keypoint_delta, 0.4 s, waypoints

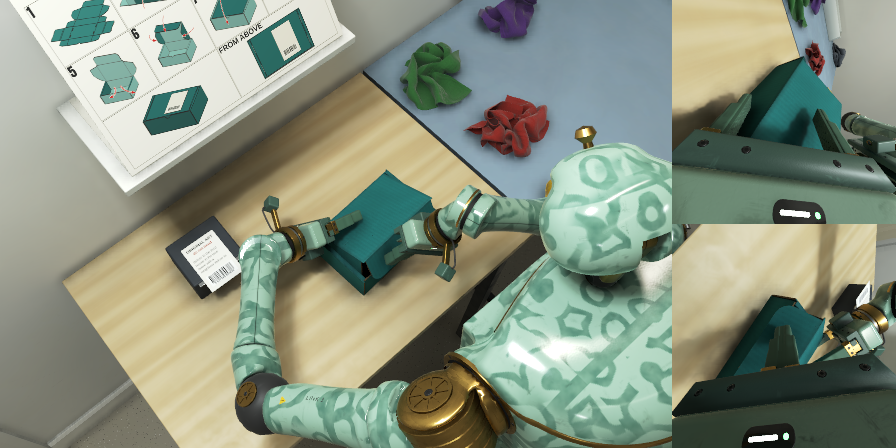R 76 1142 503, -61 79 -6, -76 -61 -21, 0. L -24 1170 602, 70 43 58, 64 -74 -23, 87. Base. Camera 1253, -3 89 45, 100 3 0

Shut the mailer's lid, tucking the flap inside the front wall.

R490484507504504505497499503 L500497503494500507505501493 B500500500
